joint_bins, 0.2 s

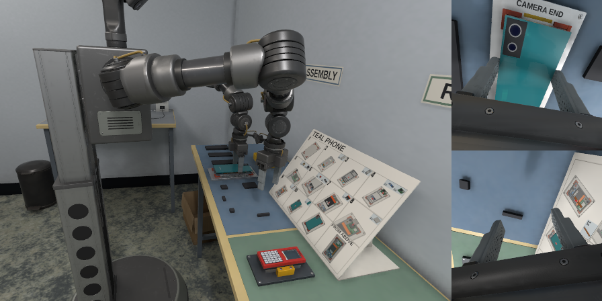R joints 107 37 -126 107 -62 7 -133, 499 -300 101, -2 -1 -100, 94 34 -2, 67. L joints 92 -6 -116 79 -64 7 -11, 510 -16 41, 0 0 -100, -13 -99 0, 74. Torso joints 756. Base. Camera 71 -947 500, 35 87 -35, 93 -35 6

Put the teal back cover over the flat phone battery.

128 128 128 128 128 128 128 154 126 127 127 126 129 126 129 161 128 128 128 128
